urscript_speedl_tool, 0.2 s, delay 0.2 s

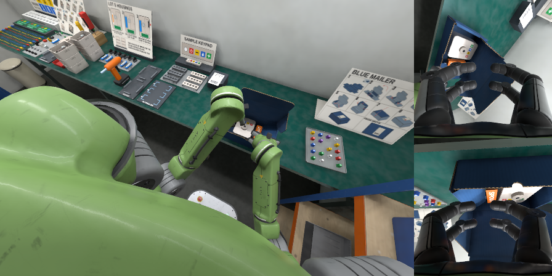R 273 596 311, 33 72 61, -88 1 47, 22, tips 18 -19 130, 18 19 130, -18 19 130, -18 -19 131. L 125 451 373, 30 75 58, -15 -56 81, 22, tips 18 19 131, 18 -19 130, -18 -19 131, -18 19 130. Base. Camera 726, 0 88 47, 100 0 0

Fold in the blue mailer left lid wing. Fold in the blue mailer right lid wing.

speedl(in_tool([0.000, 0.000, 0.000, 0.00, 0.00, 0.00]), a=5) # right
rq_move(210) # right
set_thumb([0.000, 0.000, 0.000]) # right
set_index([0.000, 0.000, 0.000]) # right
set_middle([0.000, 0.000, 0.000]) # right
set_ring([0.000, 0.000, 0.000]) # right
speedl(in_tool([-0.099, 0.064, -0.007, 0.02, 0.02, 1.06]), a=5) # left
rq_move(210) # left
set_thumb([0.000, 0.000, 0.000]) # left
set_index([0.000, 0.000, 0.000]) # left
set_middle([0.000, 0.000, 0.000]) # left
set_ring([0.000, 0.000, 0.000]) # left
set_base([0.000, 0.000, 0.00])
